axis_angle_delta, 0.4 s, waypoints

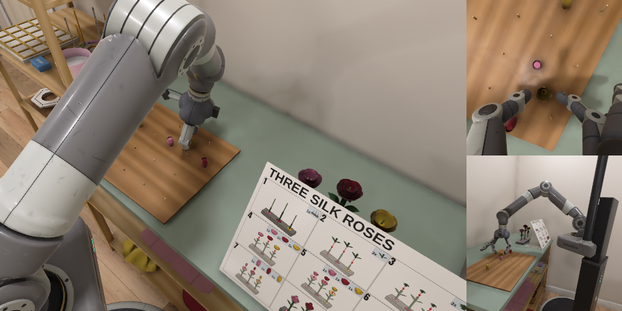R 474 428 51, -15 15 -98, 65 76 1, 47, tips 0 -37 176, 30 125 157, 0 33 178, -30 124 157. Camera 268 -271 764, 31 60 -74, 91 -42 3

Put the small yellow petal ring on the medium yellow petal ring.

position: 0.0 0.0 -0.8; rotation: 0.53 -0.85 0.03 0.2; gripper: 3.2; thumb: 0.0 0.8 0.0; index: 0.0 0.0 0.0; middle: 0.0 -0.8 0.0; ring: 0.0 -0.1 0.0
